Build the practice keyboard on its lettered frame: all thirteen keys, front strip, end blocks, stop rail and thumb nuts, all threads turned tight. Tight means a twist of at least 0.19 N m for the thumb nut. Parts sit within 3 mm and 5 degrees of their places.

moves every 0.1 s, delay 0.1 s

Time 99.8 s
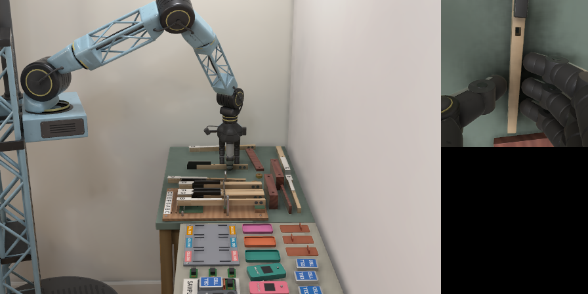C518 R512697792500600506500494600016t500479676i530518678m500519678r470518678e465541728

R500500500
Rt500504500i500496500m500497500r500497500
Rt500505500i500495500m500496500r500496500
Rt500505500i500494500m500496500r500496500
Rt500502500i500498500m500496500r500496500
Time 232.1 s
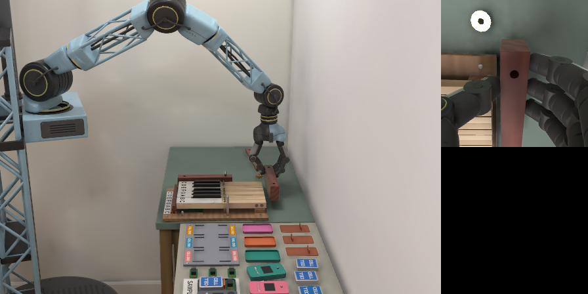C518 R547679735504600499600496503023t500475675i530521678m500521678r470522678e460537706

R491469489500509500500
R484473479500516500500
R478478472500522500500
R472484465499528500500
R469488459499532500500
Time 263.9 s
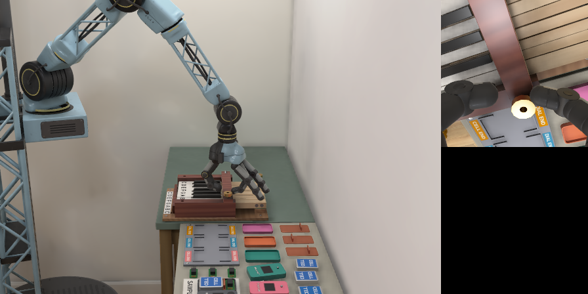C518 R506681684500600499594500467032t500471658i530624657m500527660r470624657e437520681

R499501486500496500500
R497500482500496500500m500498499
R494500482500497501500m500496498
R492501484500497501500m500492497
R490502487500497500500m500491497
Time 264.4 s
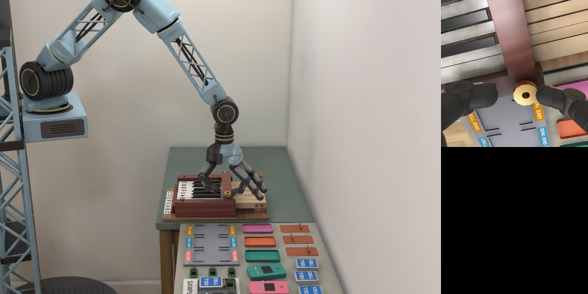C518 R505680679500600499597500474039t500471658i530624657m500533662r470624657e435520677

R492501489500496500500m500490497
R504500492500496500500m500489497
R519500493500496500500
R527501494500496500500m500499500
R525501495500496500500m500503501
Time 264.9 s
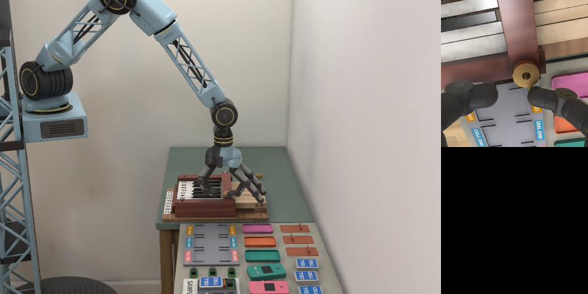C518 R506681673500600499598500481029t500471658i530624657m500523658r470624657e434522673

R514500502500496500500m500504502
R503499509500496500500
R498500515500496500500m500502501
R499500520500496500500e502498505
R503500523500496499500
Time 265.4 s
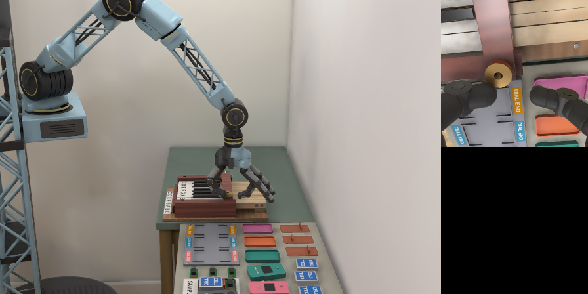C518 R511681673499600499599501489034t500469659i530624657m500526660r470624657e436525673

R507501520500497499500t500505498
R508501515500497499500t500507498
R508501512500496500500t500509498
R496501506500496500500t500510498
R481500501500496500500t500508498
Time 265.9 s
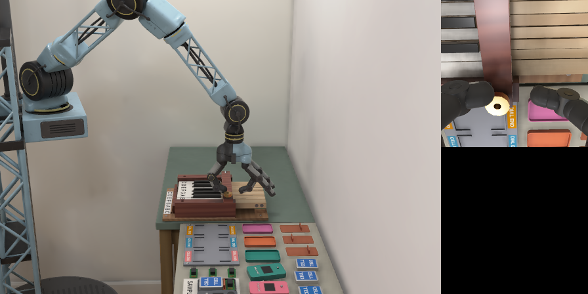C518 R513681683499600499600501496035t500468659i530624657m500527660r470624657e439525676

R471499499500496500500t500503499
R473499498500496500500t500498500
R486500495500496500500t500496501
R499500492500496500500
R504501487500496500500
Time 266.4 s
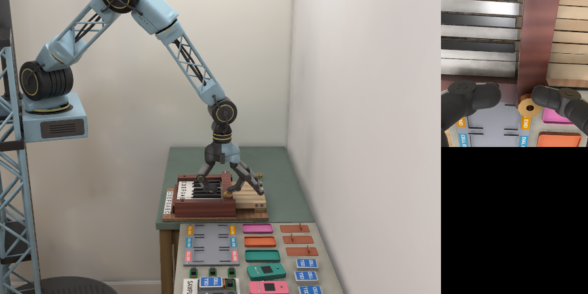C518 R503681683500600499600500504032t500473657i530624657m500528661r470624657e434520676

R503501483500496500500
R500501481500497501500m500496499e495507484
R497501483500497501500m500493498e494506484
R495502484501497500500m500491498e494504487
R496501488500496500500m500490497e496503492
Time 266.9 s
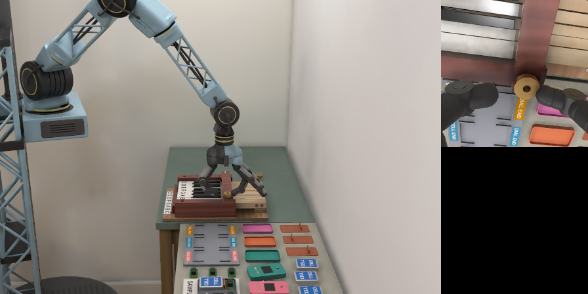C518 R505681676500600499599501511038t500471658i530624657m500533661r470624657e432523670

R507501494500496500500m500490497
R520501500500496500500m500492498
R528500503500496500500m500498500
R526500506500496500500m500503501
R513499507500496500500
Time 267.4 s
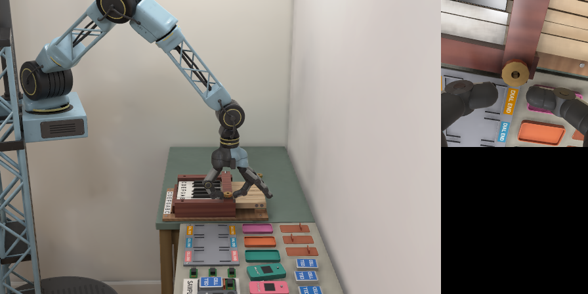C518 R511681673500600500598500518028t500471658i530624657m500522659r470624657e434527667

R499500509500496500500m500504501
R492500513500496500500
R492500519500496500500
R496501522500496500500t500502499
R500501521500497499500t500505498
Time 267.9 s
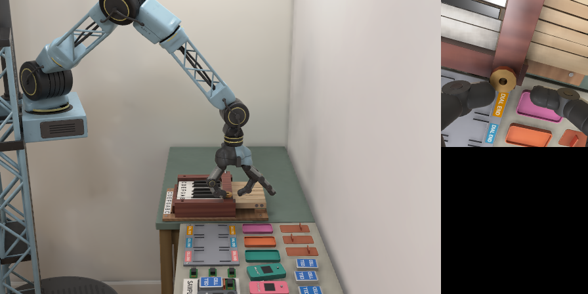C518 R511681678499600500596501527037t500467659i530624657m500527660r470624657e436526670

R502501517500497499500t500507498
R503501514500496500500t500509497
R494501504500496500500t500509497
R482500495500496500500t500508497e489494493
R473499489500496500500t500504499
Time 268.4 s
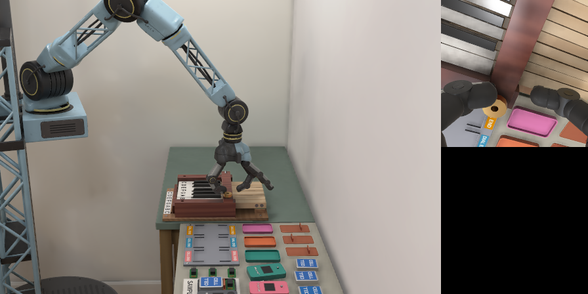C518 R511682685499600499595501533032t500471657i530624657m500527660r470624657e437525672

R475500489500496500500t500499501
R489500491500496500500t500497501
R502500491500496500500t500496501
R508500489500496500500
R509500485500496500500
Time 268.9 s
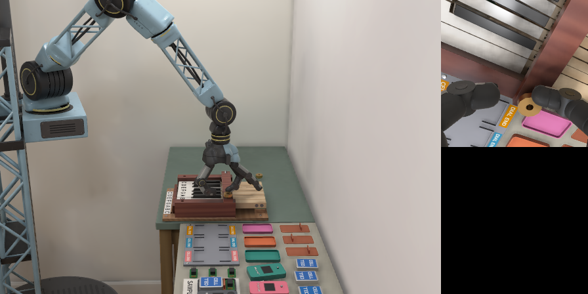C518 R502681681500600499592501540033t500472657i530624657m500529660r470624657e431523669

R506501483500497500500m500495499
R503501482500497501500m500493498
R501502485500497501500m500491498
R501501488500496500500m500490497
R508501497500496500500m500490497
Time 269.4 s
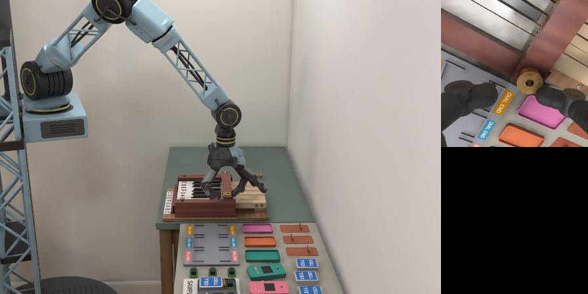C518 R506681673499600499589501546038t500471657i530624657m500532661r470624657e430526664

R518500507500496500500m500493498e509510499
R525501514500496500500m500499500
R522501514500496500500m500503501
R510500511500496500500m500504501
R496499508500496500500
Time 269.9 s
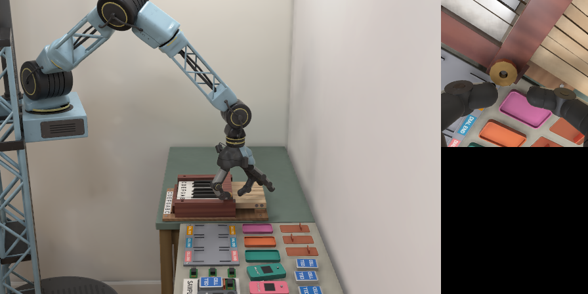C518 R514682676499600500585501553029t500471658i530624657m500523659r470624657e435531664

R489500510500496500500t500501500m500502501
R487500514500496500500
R489500518500496500500t500504499
R493501518500496499500
R496501517500497499500t500507498
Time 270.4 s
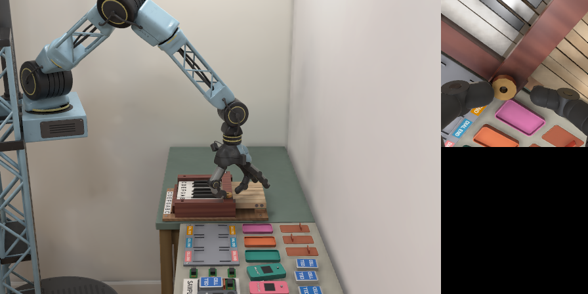C518 R510681680499600499581501559037t500466659i530624657m500527660r470624657e434528665

R499501517500497500500t500508498
Rt500509497
R502500504t500508497
Rt500506498
Rt500504499
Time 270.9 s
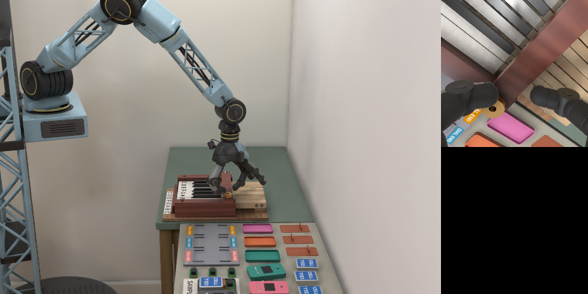C518 R509682686499600499578501563031t500472657i530624657m500527660r470624657e435527669

Rt500502500
Rt500501500
Rt500499501
R496501495500498500500t500498501
R487501488500497500500t500497501e489499488
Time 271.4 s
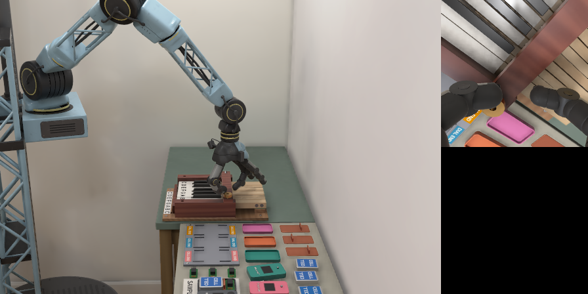C518 R509681686499600499578501563028t500475657i530624657m500527660r470624657e435527669

R480501482501496500500t500496501e484497484
R479500480501496500500e483496485
R487499484500496500500
R499500491500496500500
R508501493500496500500
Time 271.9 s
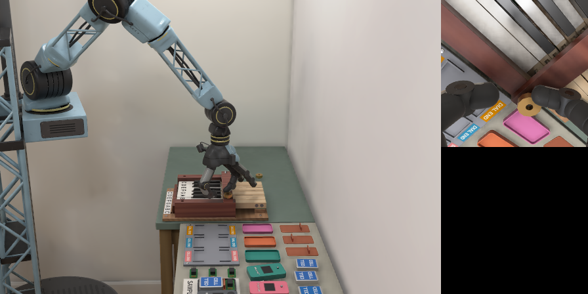C518 R501681679500600499573501568033t500472657i530624657m500529661r470624657e428525663

R512501490500496500500m500498499
R512501487499497500500m500496499
R510501486500497500500m500494498
R508501485500497500500m500492498
R505501485500496500500m500491498
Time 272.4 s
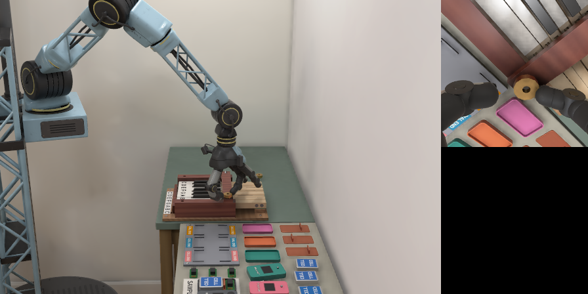C518 R507681674500600500567500574038t500471657i530624657m500532661r470624657e429529659

R507501493499496501500m500490497
R511501506499496501500m500489497
R508502517500496500500
R497501519500496499500m500501501e502498504
R489501513500497500500m500504501
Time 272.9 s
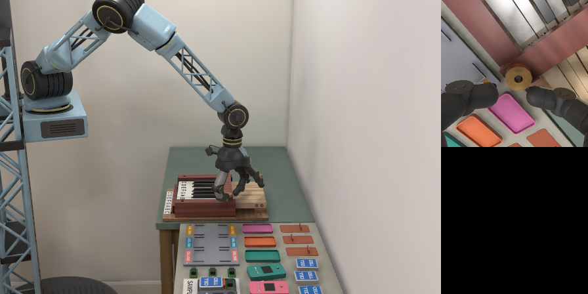C518 R511682676499600500562501578028t500471657i530624657m500522658r470624657e431532659

hold
Rm500503501
R500500500500500500500
hold
Rt500504500m500497500
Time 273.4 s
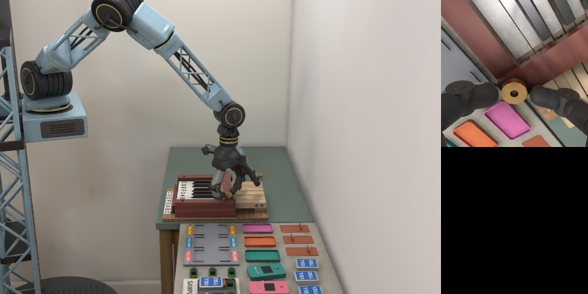C518 R508682678499600499561501580032t500472658i530624657m500527660r470624657e431530660

R500502500t500508500m500493500
R500503500500501500500t500511500m500490500
Rt500501500i500500501m500498499r500500501
Rt500505496i500497503m500488493r500497503
R500501501t500512492i500493506m500478486r500493506
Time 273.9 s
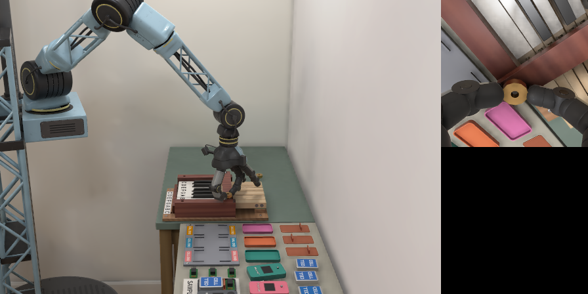C518 R508683678499600499561501579023t500476658i530625657m500523660r470625657e431531660

Rt500516490i500493506m500473483r500493506
Rt500515492i500492506m500475485r500492506
Rt500517492i500492506m500473485r500492506
R500499500500504500500i500492506r500492506
R500499500500511500500i500492505r500492505
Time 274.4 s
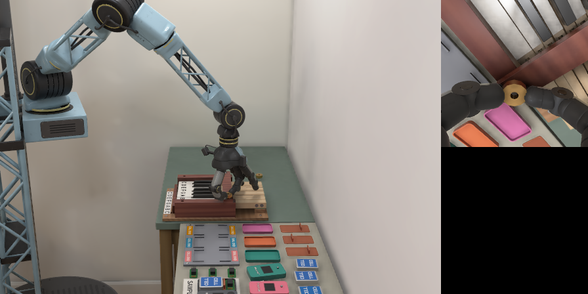C518 R508683678499600499563501578019t500478656i530612667m500520659r470612667e431531660

R500500500500518499500i500492505r500492505
R500500501500524499500i500492505m500473484r500492505
R500500501500527500500i500492505r500492505
R500500501500527500500i500493504r500493504e504495511
R500500500500527500500
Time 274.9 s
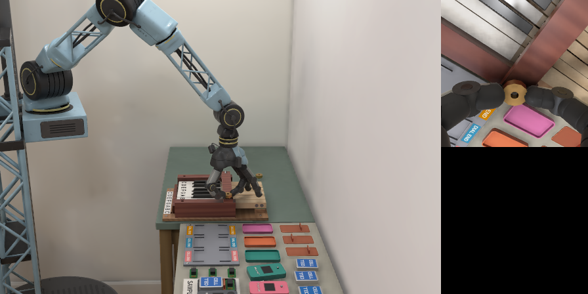C518 R508683678499600499586501550019t500478657i530601674m500520659r470601674e433528665

R500500500500527500500
R500500501500528500500
R500500501500528500500
R500500501500528500500
R500500501500527500500
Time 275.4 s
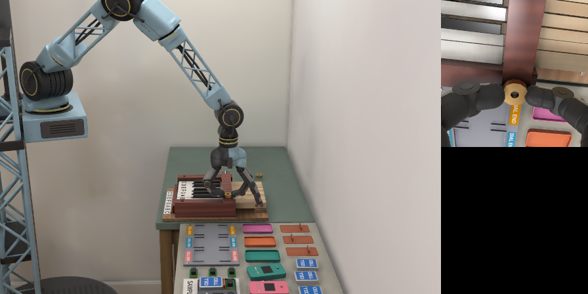C518 R508683678499600499600501504020t500478657i530598675m500521659r470598675e435525672

R500500501500524499500e504496510
R501500503500517499500
R501500503500511500500
R501500503500509500500
R501500503500509500500
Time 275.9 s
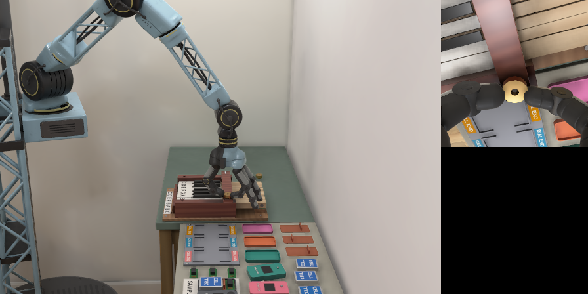C518 R508683677499600500596500471018t500478657i530598675m500520659r470598675e437523676

R501501503499510500500
R501501503499510500500
R501500503500509500500
R501500502500509500500
R501501502500509500500
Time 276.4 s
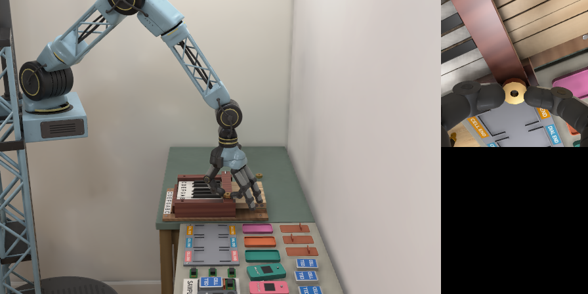C518 R508683678499600500590500456018t500478657i530598675m500520659r470598675e438522679

R500500500500498500500
hold
R500500500
hold
hold
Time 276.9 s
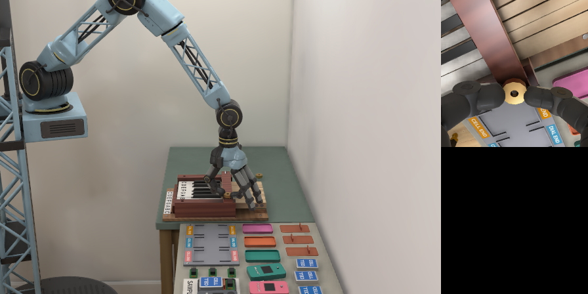C518 R508683678499600500590501457018t500478657i530598675m500520659r470598675e438522679

R500500500500503500500
R500500500500506500500
R500500500500505500500
hold
hold
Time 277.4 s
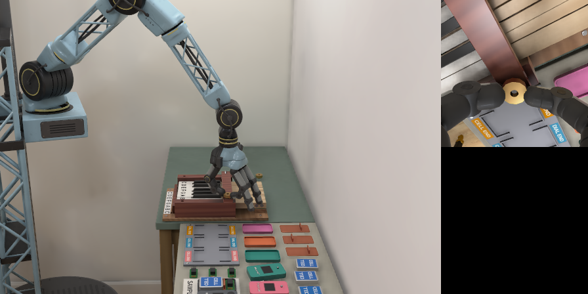C518 R508683678499600500588501452018t500478657i530598675m500520659r470598675e438522680

Rt500509496i500499500m500486493r500499500
Rt500500501i500501500m500499500r500499500
Rt500499500i500501500m500500501r500501500
Rm500500499r500501500
Rt500499499i500499500m500500499
R500501500500501500500m500500499
Rt500495500i500501499m500504500r500501499
Rt500491500i500514492m500508500r500513492
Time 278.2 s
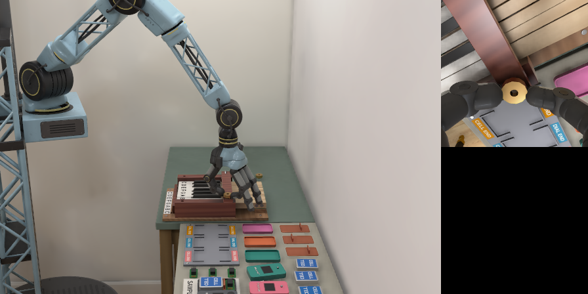C518 R508683678499600500587501451024t500475657i530598675m500523659r470599675e438522680

Rt500490502i500516490m500508501r500516490
Rt500496501i500516489m500504501r500516489
Ri500513490r500514489
Ri500511491r500511492
Rr500508494
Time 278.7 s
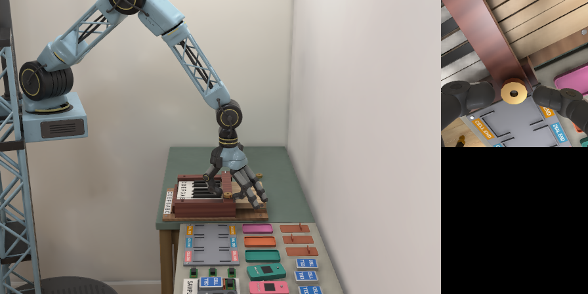C518 R508683678499600500587501451038t500468658i530619662m500529660r470619662e439522680

hold
Ri500502498
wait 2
R500494500
R500488502t500502500m500498500
R502483507500496500500t500505500m500495500
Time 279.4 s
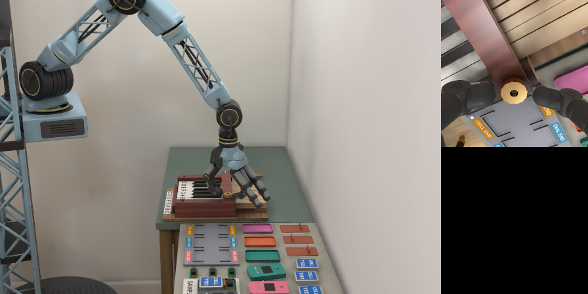C518 R508682678499600500587501451038t500468658i530624657m500529660r470625657e438522680

R504481514500491500500m500495500
R508483524500485500500t500501500m500497499
R512488533500480500500t500506497i500497503m500490495r500497502
R516492543500473500500t500501500i500501500m500499500r500500499e507502509
R518494549500469500500t500501499i500500501m500497499r500500499e510505509
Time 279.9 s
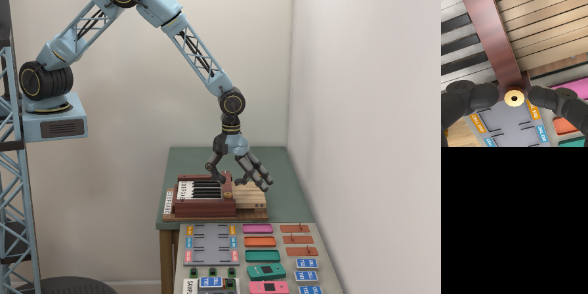C518 R511674687500600500595500470027t500473657i530624657m500523659r470624658e436517683

R519495554500466500500t500500501i500501499m500504502r500503498e513507511
R519497557500465500500t500500501e516510512
R520498558500465500500i500501499e517512513
R520499557500464500500i500504496m500501501e518515513
R520500557500464500500e520517513
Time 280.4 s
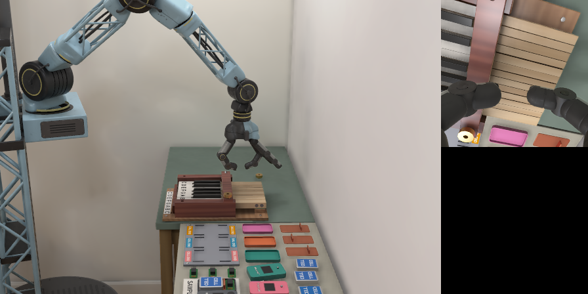C518 R521671715499600499595501530026t500474658i530621660m500523659r470625656e443522690

R520502558500465499500
R520504557501465499500
R520507557501465500500i500503497
R520511555500466500500
R519516553500467499500i500503497e525532519
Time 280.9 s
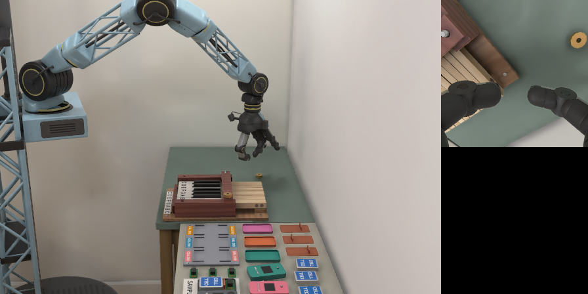C518 R531673745500600499557501582026t500474658i530622660m500524660r470625657e455532698

R516521546500471499500i500503497
R513525536500477499500
R509529527501484499500
R506529519501489499500i500503497
R503524508500494499500
